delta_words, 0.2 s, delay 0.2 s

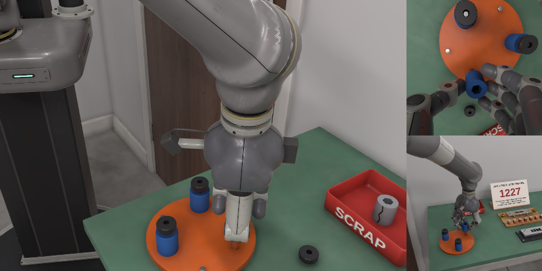R 53 435 439, 1 99 12, 13 -12 98, 28, tips 0 -24 175, 30 18 176, 0 27 179, -30 18 176. Base. Camera 1315, 0 56 83, 100 -1 0

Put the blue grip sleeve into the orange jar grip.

R down 10 close 15t500507498i500501500m500488497r500500500 B500500500
